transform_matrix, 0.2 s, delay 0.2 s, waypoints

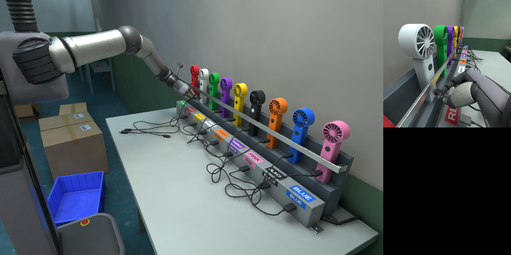R 644 -34 925, 73 -9 -68, -14 -99 -2, 1, tips 13 30 104, 13 49 106, 6 38 53, -8 36 47. Base. Camera 107 -941 1269, 45 78 -43, 87 -49 1
matrix: 0.671 -0.137 0.728 0.644 -0.106 -0.990 -0.089 -0.034 0.734 -0.018 -0.679 0.925; gripper: 0.001; thumb: 0.013 0.030 0.104; index: 0.013 0.049 0.106; middle: 0.006 0.038 0.053; ring: -0.008 0.036 0.047
base: 0.000 0.000 0.000

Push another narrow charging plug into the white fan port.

matrix: 0.674 -0.139 0.725 0.650 -0.106 -0.990 -0.092 -0.035 0.731 -0.015 -0.682 0.924; thumb: 0.018 0.053 0.094; index: 0.018 0.024 0.094; ring: -0.008 0.037 0.047
base: 0.000 0.001 0.000
